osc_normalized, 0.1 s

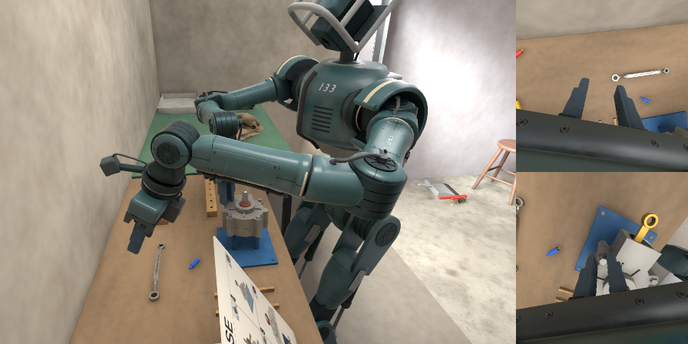R 389 40 138, 0 0 -100, -90 -43 0, 15. L 615 253 221, 35 -23 -91, -53 -85 1, 38. Base. Camera 606 782 598, -34 -83 -44, -93 37 2

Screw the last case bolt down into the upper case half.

[0.000, 0.000, 0.000, 0.002, -0.001, 0.318, 0.72, 0.000, 0.000, 0.000, 0.000, 0.000, 0.000, 0.32, 0.000, 0.000, 0.000]
